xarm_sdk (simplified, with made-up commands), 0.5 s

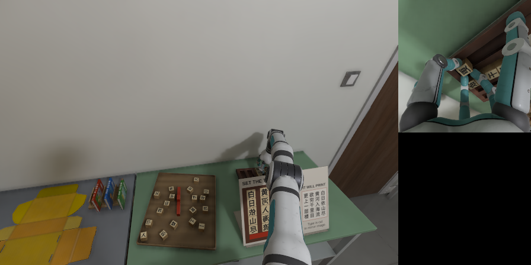R 706 -374 46, 0 0 -100, 15 99 0, 26, tips 0 -22 146, 101 -33 138, 12 16 146, -13 17 147, -102 -33 138. Base. Camera 29 167 876, 80 -16 -58, -20 -98 0
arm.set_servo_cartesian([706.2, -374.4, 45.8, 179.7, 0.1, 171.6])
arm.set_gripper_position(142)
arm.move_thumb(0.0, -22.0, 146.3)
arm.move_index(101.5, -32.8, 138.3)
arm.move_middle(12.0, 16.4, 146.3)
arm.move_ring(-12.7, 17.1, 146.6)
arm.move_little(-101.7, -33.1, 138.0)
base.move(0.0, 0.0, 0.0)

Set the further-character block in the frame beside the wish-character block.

arm.set_servo_cartesian([706.9, -374.5, 47.4, 179.8, 0.1, 171.6])
arm.set_gripper_position(163)
arm.move_thumb(0.0, -23.3, 146.3)
arm.move_index(101.4, -32.7, 138.4)
arm.move_middle(13.1, 17.8, 146.1)
arm.move_ring(-13.8, 18.5, 146.4)
arm.move_little(-101.8, -33.0, 137.9)
base.move(0.1, 0.0, 0.0)
